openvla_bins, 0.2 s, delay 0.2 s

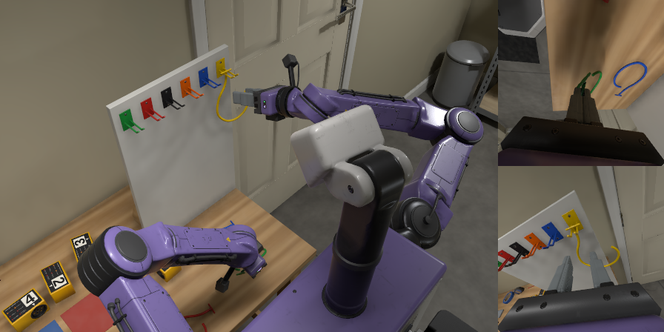R -12 -169 1122, -73 -19 65, 68 -29 68, 34. L 3 251 1200, 12 37 92, -70 -63 34, 5. Camera 1126, -1 -69 -72

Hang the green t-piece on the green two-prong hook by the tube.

128 128 128 128 128 128 91 119 111 113 131 116 153 0
